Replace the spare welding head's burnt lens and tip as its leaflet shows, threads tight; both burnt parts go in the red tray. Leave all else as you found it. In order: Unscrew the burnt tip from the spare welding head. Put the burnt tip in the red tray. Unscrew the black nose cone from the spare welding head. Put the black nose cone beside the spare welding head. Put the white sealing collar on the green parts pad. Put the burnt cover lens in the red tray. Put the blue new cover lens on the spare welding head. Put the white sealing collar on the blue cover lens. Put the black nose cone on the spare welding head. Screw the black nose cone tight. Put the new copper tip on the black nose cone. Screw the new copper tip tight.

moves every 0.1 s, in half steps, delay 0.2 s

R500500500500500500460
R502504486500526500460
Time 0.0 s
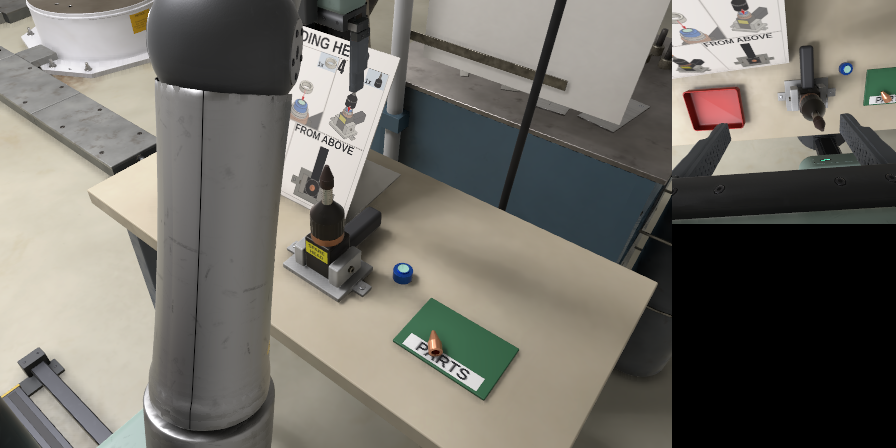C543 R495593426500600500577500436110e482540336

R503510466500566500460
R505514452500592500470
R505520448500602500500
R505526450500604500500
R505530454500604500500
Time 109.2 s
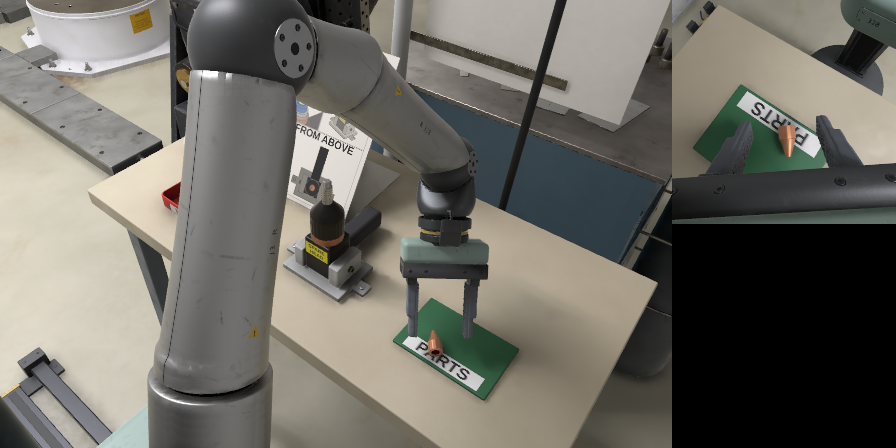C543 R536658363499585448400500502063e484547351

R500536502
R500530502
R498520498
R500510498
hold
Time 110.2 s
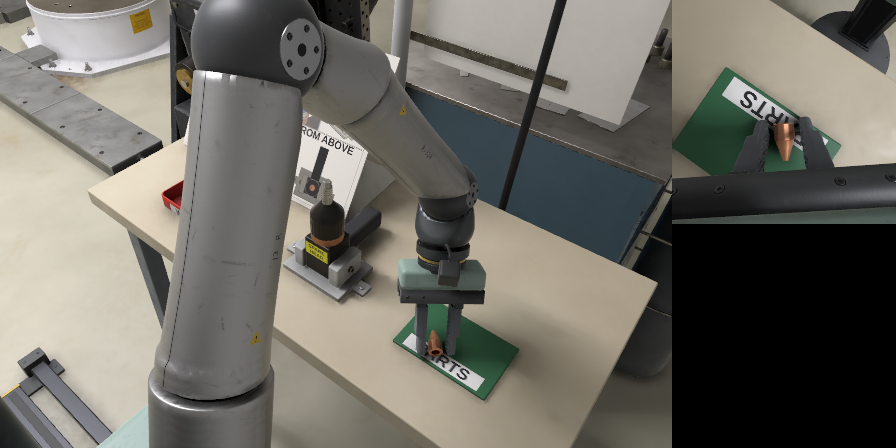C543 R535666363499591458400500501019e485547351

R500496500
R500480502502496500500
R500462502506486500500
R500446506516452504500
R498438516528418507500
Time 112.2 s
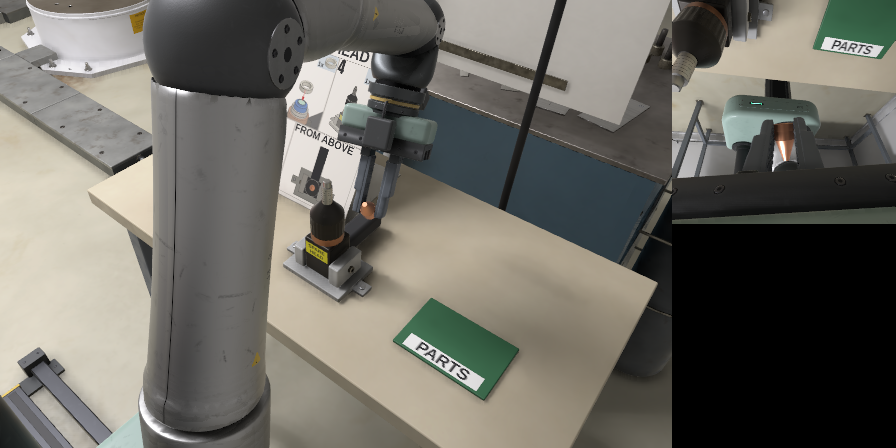C543 R509617385488583446597500477019e481540338

R469474541462400491500
R467482549466398485500
R467490553470398479500
R475512551473398473500
R481530546479404470500
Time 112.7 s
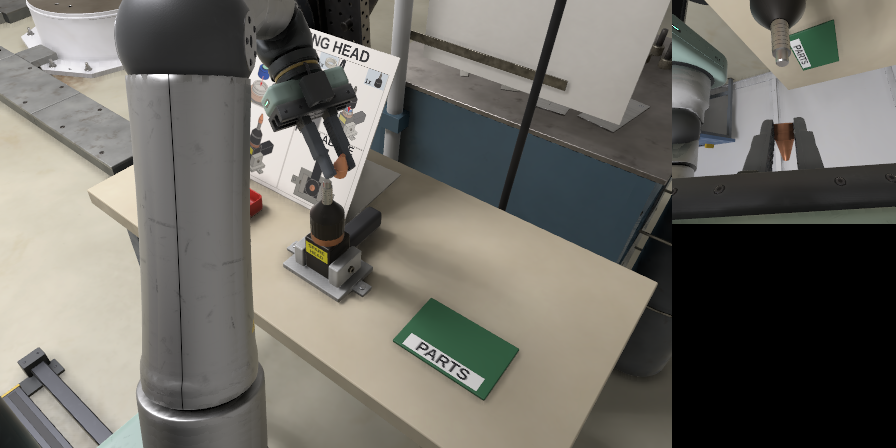C543 R500611397555559441573500568019e471545348

R489540530490436478500
R496542512498470490500
R502528502500490498500
hold
hold
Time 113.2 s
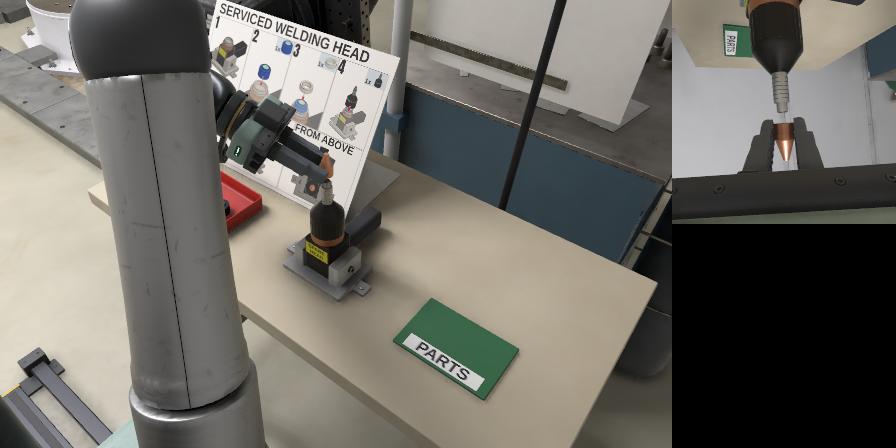C543 R498620404586543473530500595019e465545347

R500500500
hold
R500502500
R500504500
R500506500
R500508500
R500508500
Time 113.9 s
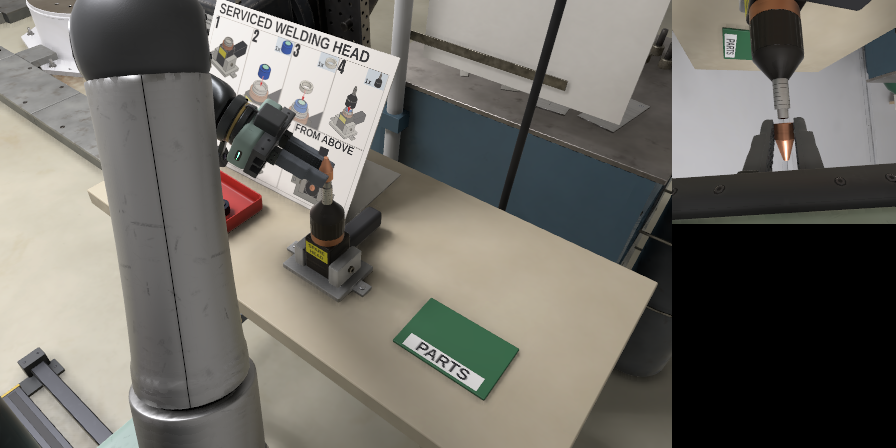C543 R498621404586543472531500595019e465545348

R500508500
R498508500
R498510500
hold
hold
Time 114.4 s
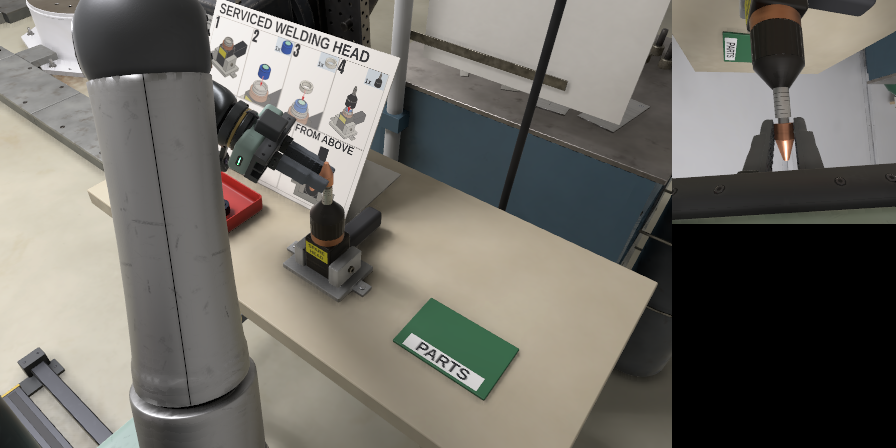C543 R498623404586543472531500595019e465546349

R500500500500500500500
hold
hold
hold
R500500500500500500514
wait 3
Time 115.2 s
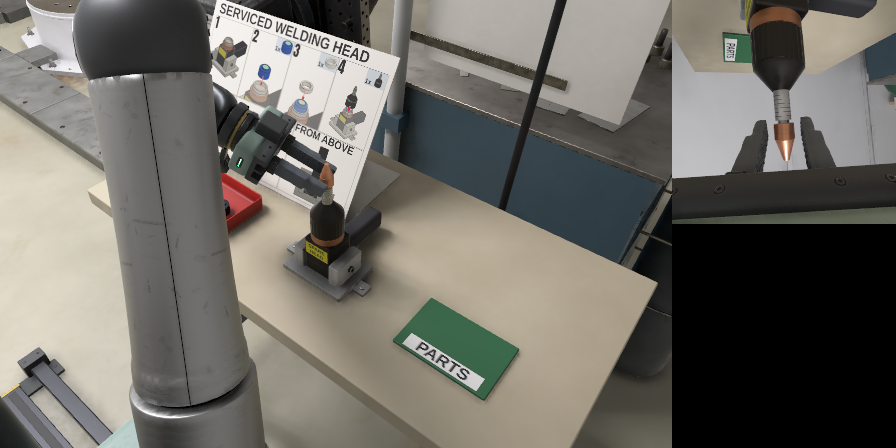C543 R498623404586543472531500595033e465546349

R500500500500500502500
R498500500506496520500
R498502500513490542500
R500500498511478556500
R498502502509466558500
R498500502505454558500
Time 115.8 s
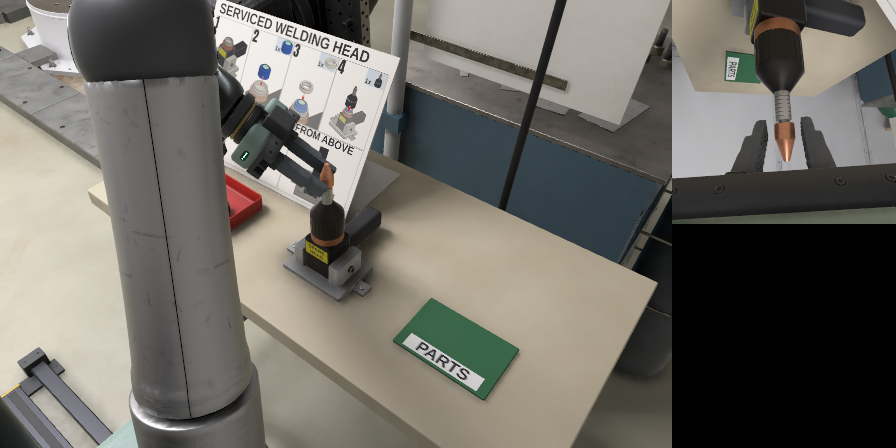C543 R498623404570570486518501598033e469540337

R498500500499442560500
R498500500495438558500
R498500502489438554500
R500500502481438550500
R500500500475438549500
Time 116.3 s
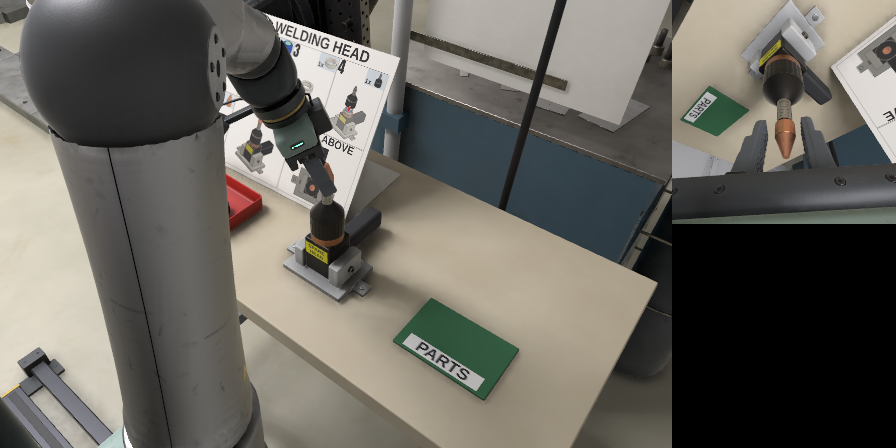C543 R497624405528596508469501595033e474534316

R498500500479452538500
R500500500490476518500
hold
hold
hold
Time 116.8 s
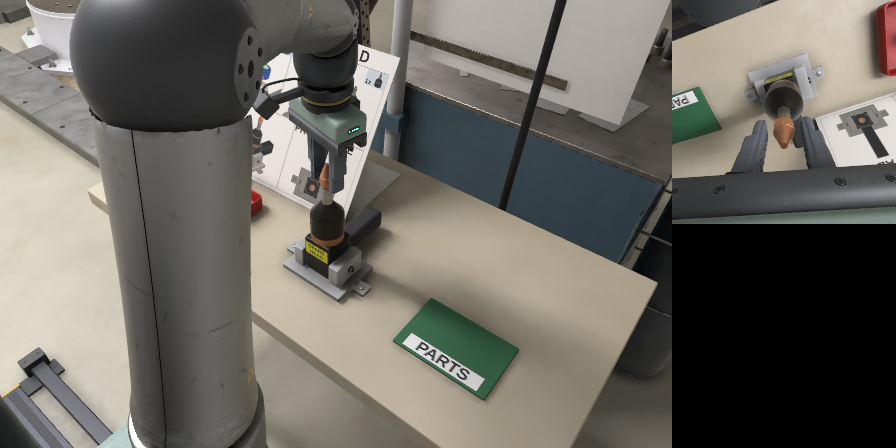C543 R497623405500600501439500579033e478535321

R498500500500500500467
hold
hold
hold
R500502500500528500500
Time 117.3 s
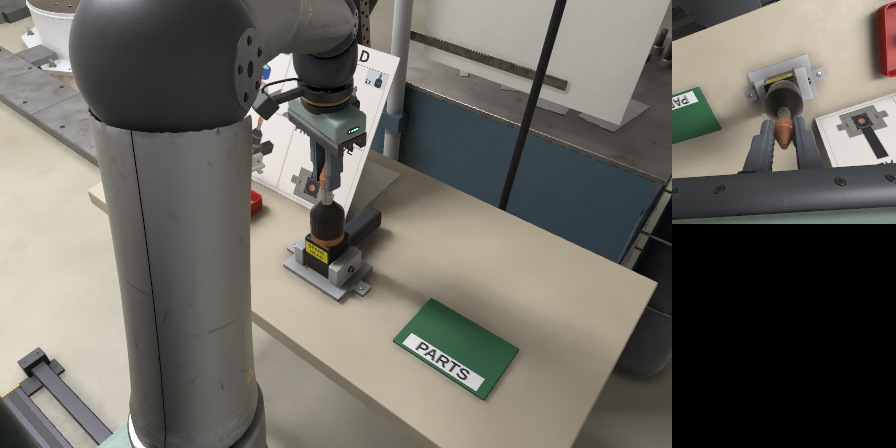C543 R497623405500600501439500579019e478535321

R500502500500574500500
R500504500498606500500
R500504500500616500500
R500504500500616500500
R500504500500616502500
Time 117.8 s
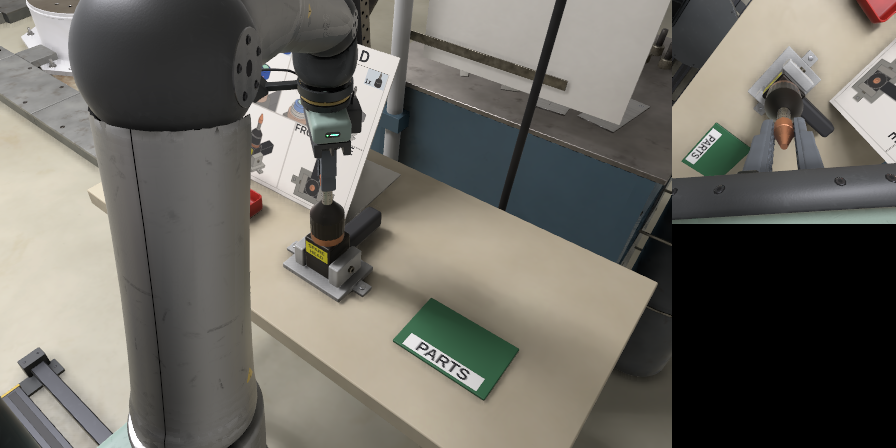C543 R497623405501600500517500599019e477535321

R500504500500616502500
R500504500500616500500
R500504500500616500500
R500504500500616500500
R500504500500616500500
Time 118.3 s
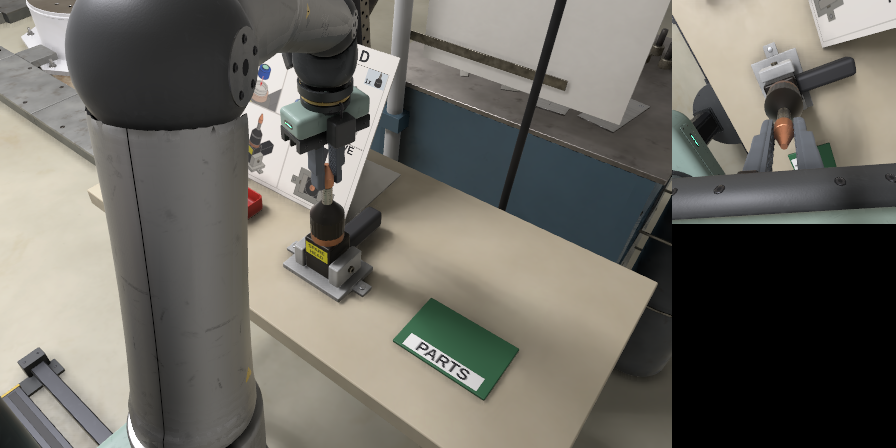C543 R497623405500600500596500528019e477535321

R500504500500616500500
R500504500500616500500
R500504500500616500500
R500504500500616500500
R500504500500616500500
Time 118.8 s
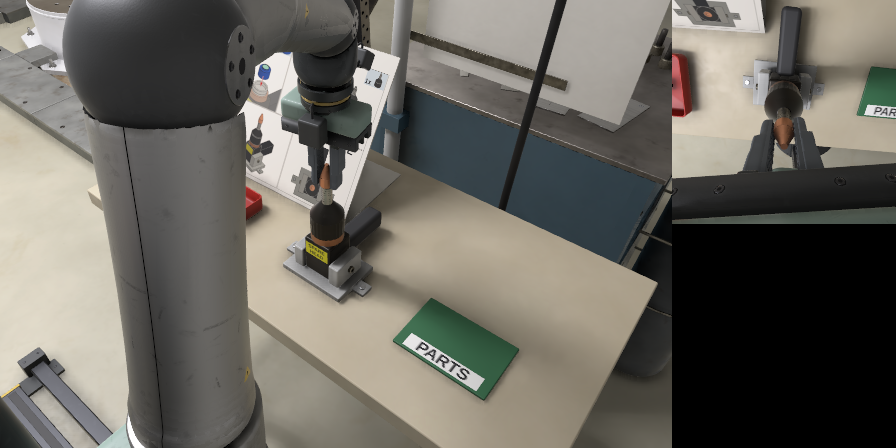C543 R497623405500600500575500434019e476535322

R500504500500616500500
R500504500502616500500
R500504500502616500500
R500504500500616500500
R500504500500618500500
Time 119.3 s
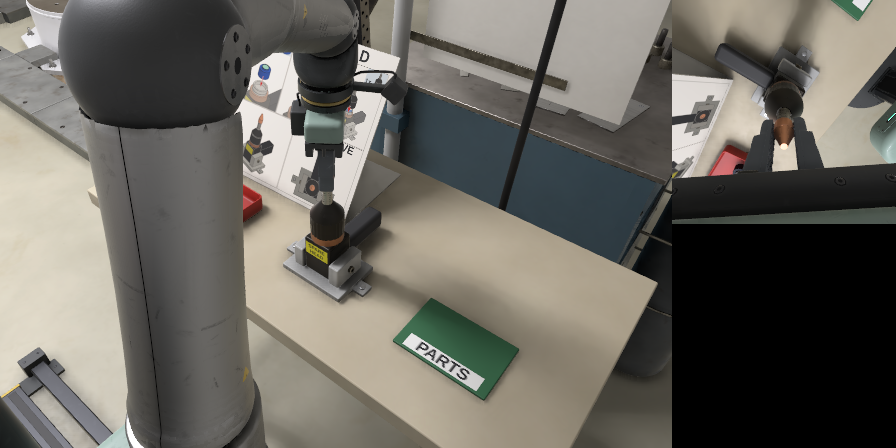C543 R497624405500600500463500407019e476535322

R500504500500616500500
R500504500500588500500
R500504500500542500500
hold
hold
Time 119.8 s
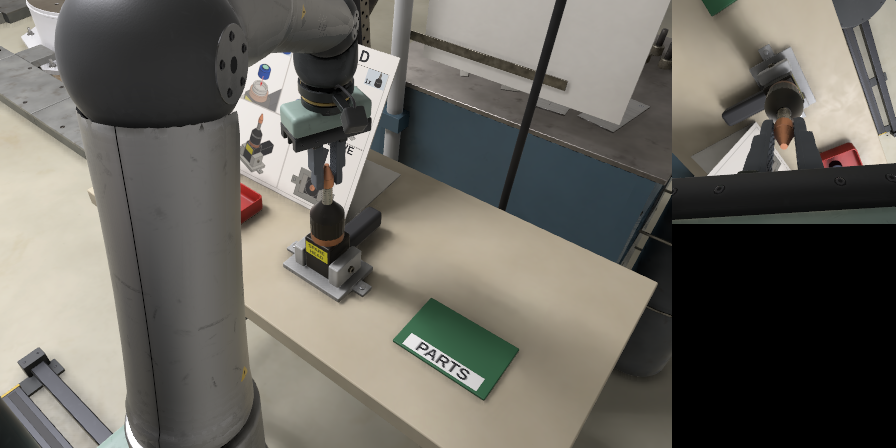C543 R497624405500600500409500458019e475535322

R500500500500500500500
hold
hold
hold
R500500500500500500510
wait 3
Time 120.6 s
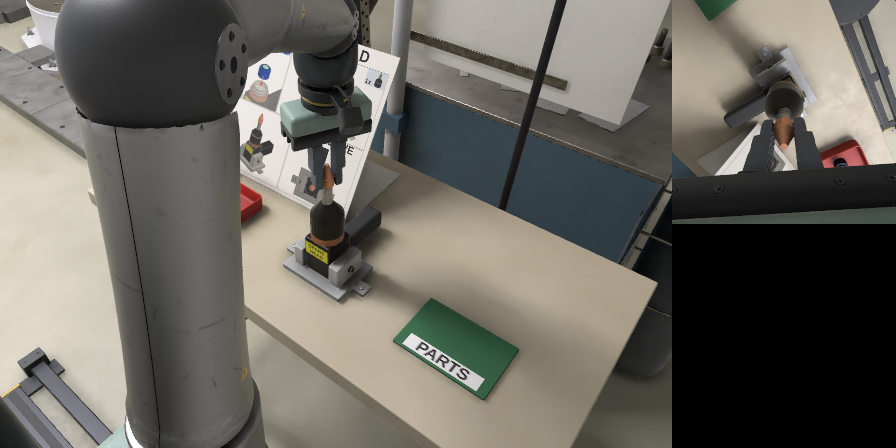C543 R497624405500600500409500458029e475535322

R500500500500496500500
R500502500500458500500
R500502500500412500500
R500502500500390500500
R502500500500384500500
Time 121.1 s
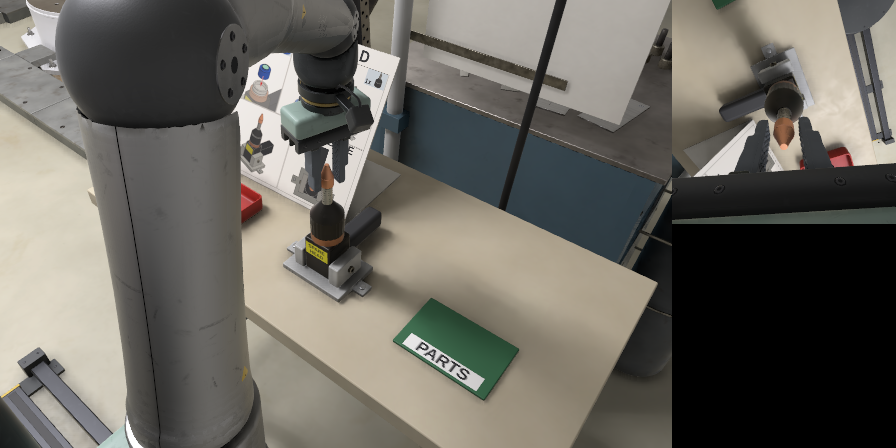C543 R497624405500600500436500423029e476535322

R500500500500384500500
R500498500500384500500
R500500500500384500500
R500500500500384500500
R500500500500384500500
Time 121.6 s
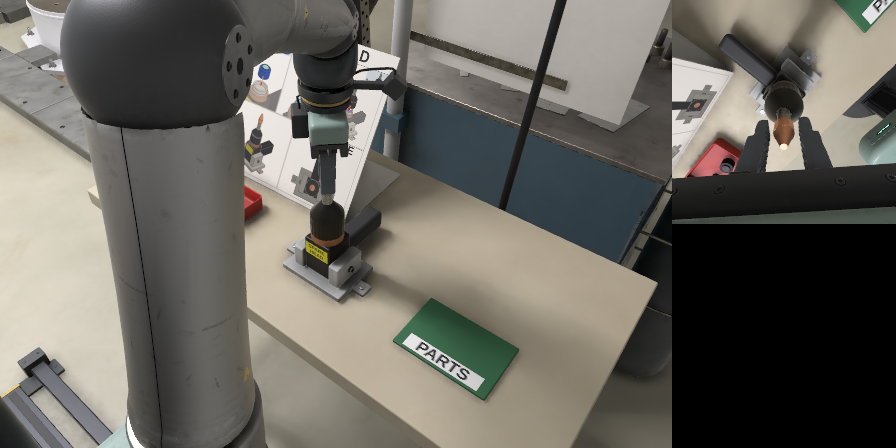C543 R497624405500600500531500405029e476535322

R500500500500384500500
R500500500500384500500
R500500500500384500500
R500500500500384500500
R500500500500384498500
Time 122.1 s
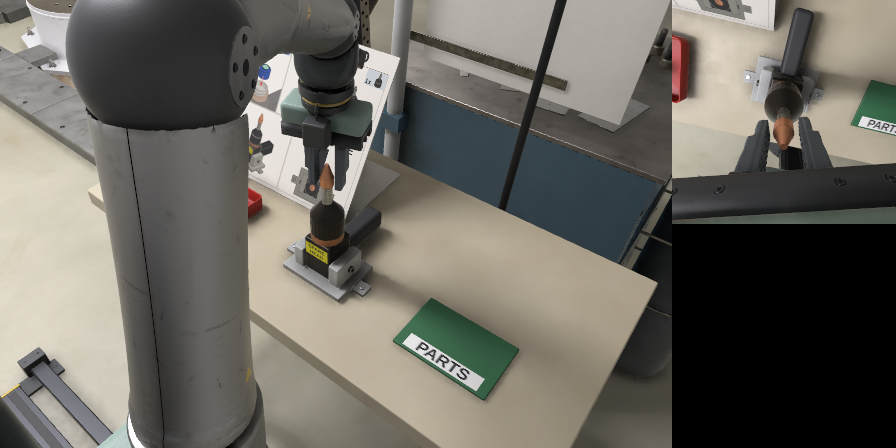C543 R497624405500600500599500487029e477535321

R500500500500384498500
R500500500500384500500
R500500500500384500500
R500500500500384500500
R500500500500384500500
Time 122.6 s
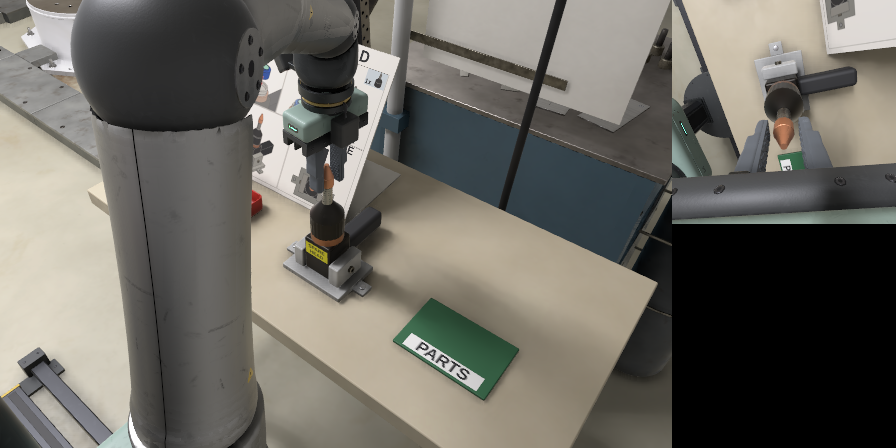C543 R497624405500600500555500584029e478535321

R500500500500384500500
R500500500500384500500
R500500500500388500500
R500500500500426500500
R500500500500472500500
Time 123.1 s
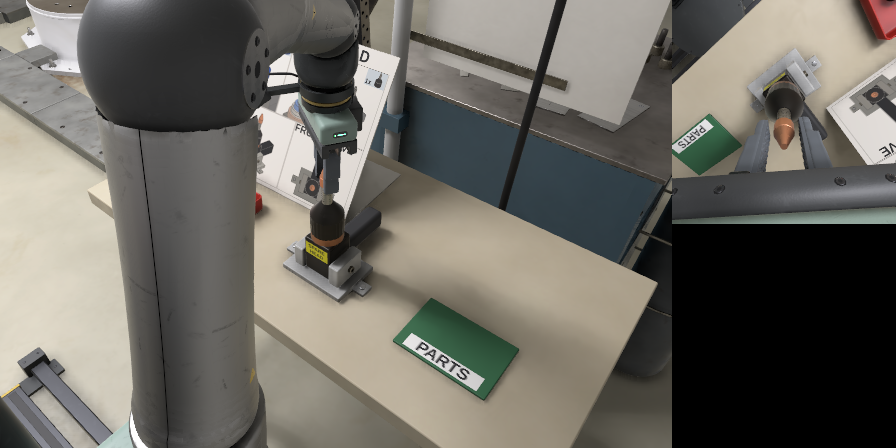C543 R497624405500600500449500586029e479535321

hold
hold
R500500500500500500471
hold
hold
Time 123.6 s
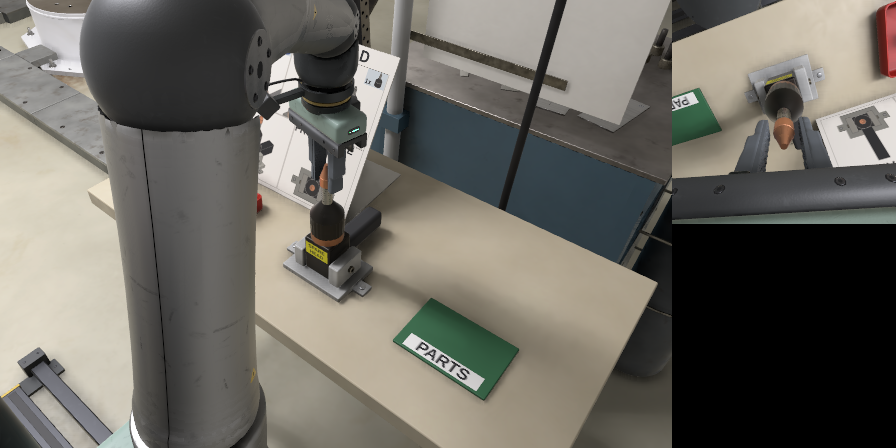C543 R497624405500600500439500579019e479535321

hold
R500500500500504500500
R500500500500540500500
R500500500500586500500
R500500500500610498500
R500500500500616498500
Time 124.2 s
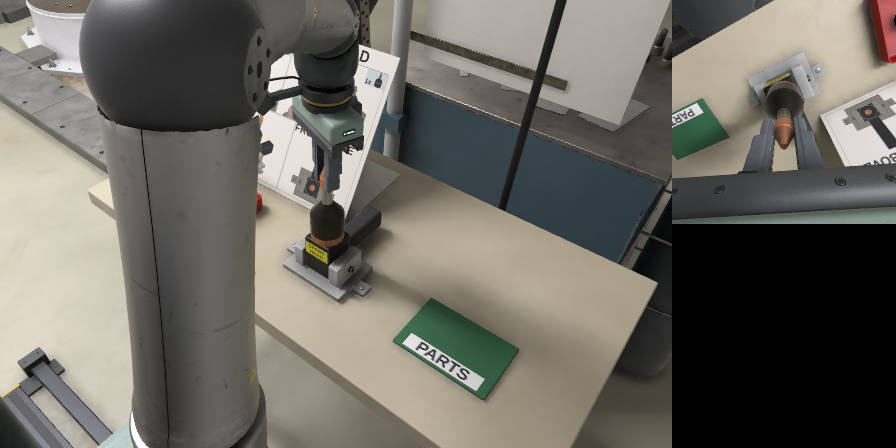C543 R497624405500600500468500595019e479535321

R500500500500616500500
R500500500500616500500
R500500500500616500500
R500500500500616500500
R500500500500616500500
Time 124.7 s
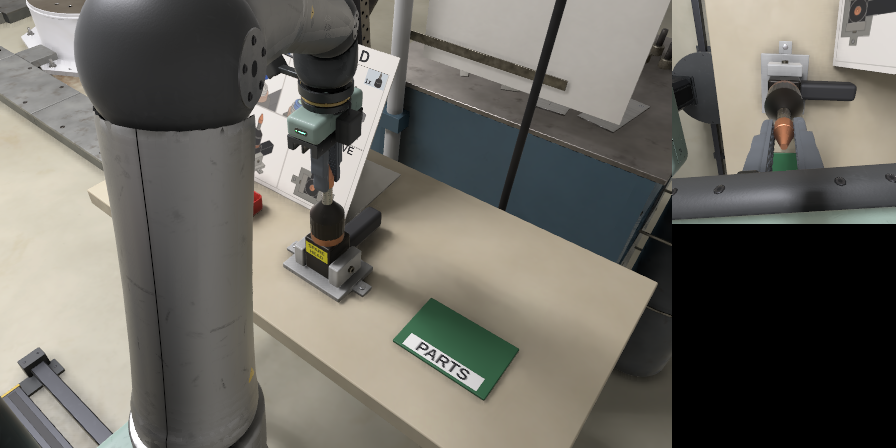C543 R497624405500600500571500570019e478535321

R500500500500616500500
R500500500500616500500
R500500500500616500500
R500500500500616500500
R500500500500618500500
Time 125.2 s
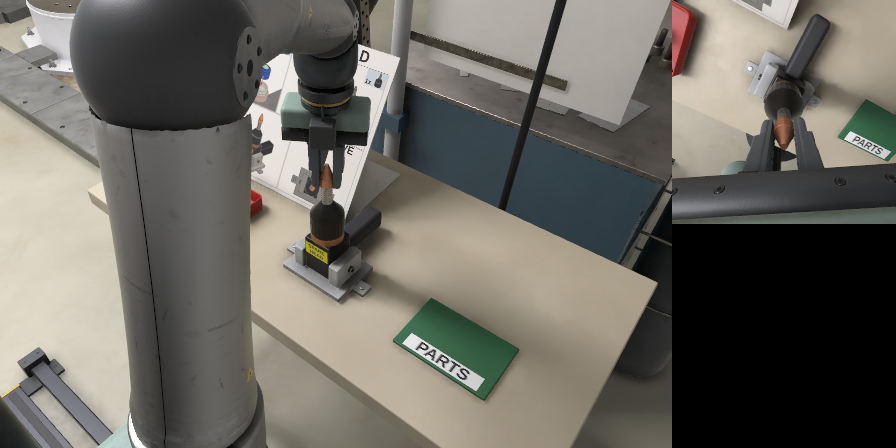C543 R497624405500600500594500467019e477535321

R500500500500616500500
R500500500500616500500
R500500500500616500500
R500500500500616500500
R500500500500616500500
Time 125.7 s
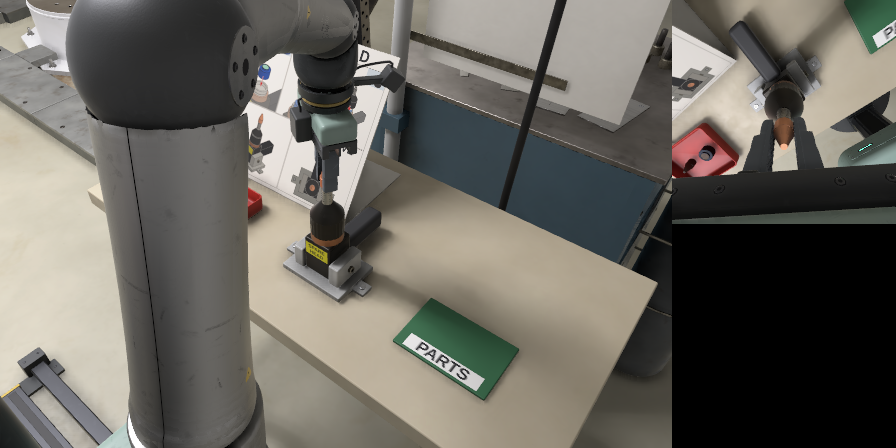C543 R497624405500600500500500400019e477535322

R500500500500616500500
R500500500500616500500
R500500500500614500500
R500500500500576500500
R500500500500528500500
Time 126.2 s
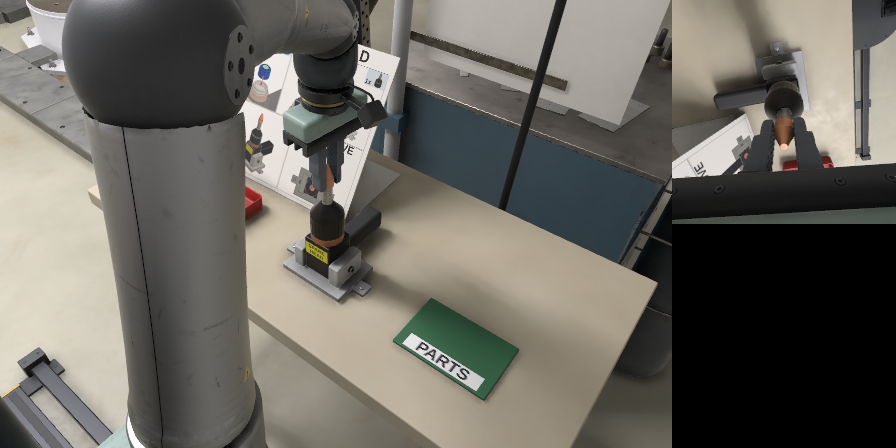C543 R497624405500600500416500446019e476535322

hold
hold
R500500500500500500510
hold
hold
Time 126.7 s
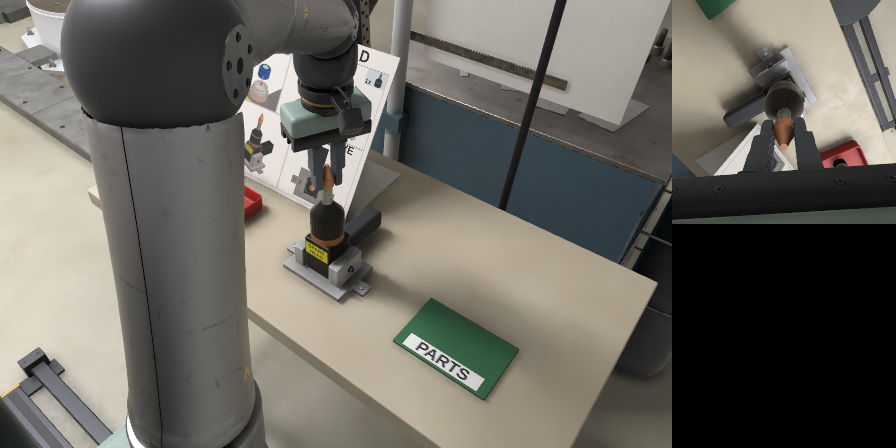C543 R497624405500600500410500457029e476535322

hold
R500500500500482500500
R500500500500436500500
R500500500500398500500
R500500500500386500500
R500500500500384500500
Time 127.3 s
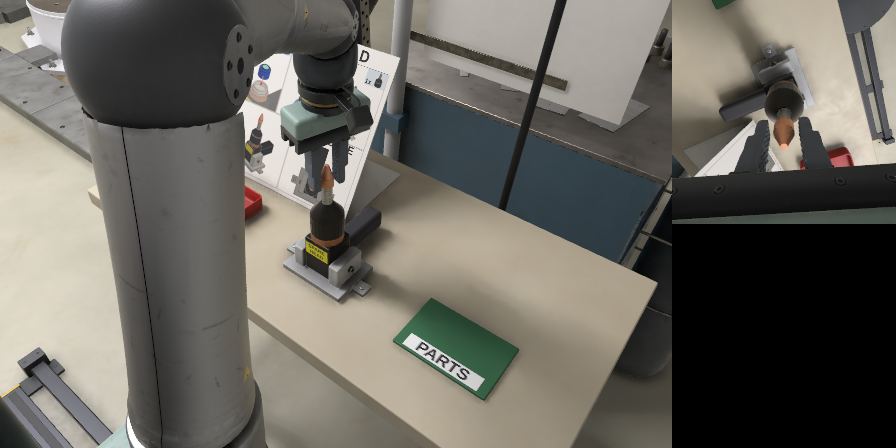C543 R497624405500600500428500430029e476535322

R500500500500384500500
R500500500500384500500
R500500500500384500500
R500500500500384500500
R500500500500384500500
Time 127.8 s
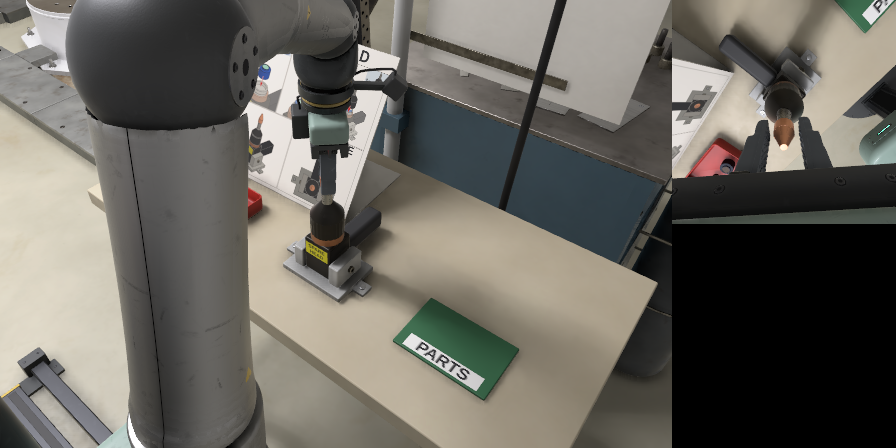C543 R497624405500600500531500405029e477535321

R500500500500384500500
R500500500500384500500
R500500500500384498500
R500500500500384498500
R500500500500384500500
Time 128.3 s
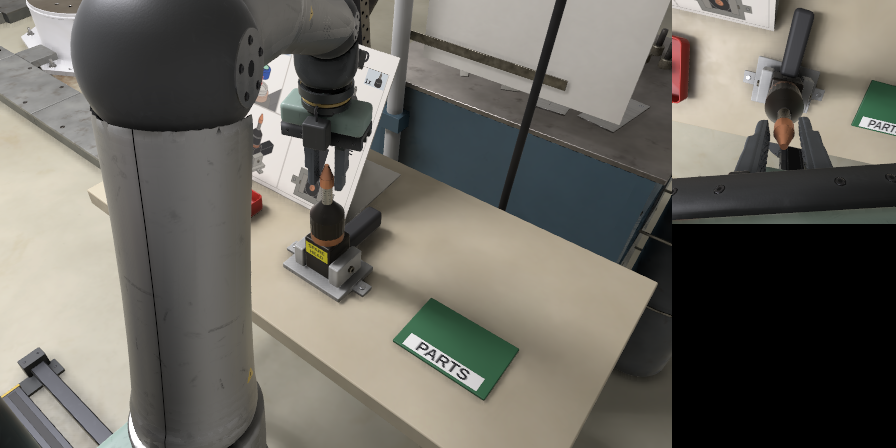C543 R497624405500600500600500498029e478535321

R500500500498384500500e496500502
R500500500500384500500
R498500500500384500500
R502500498500384500500
R500500500500384500500
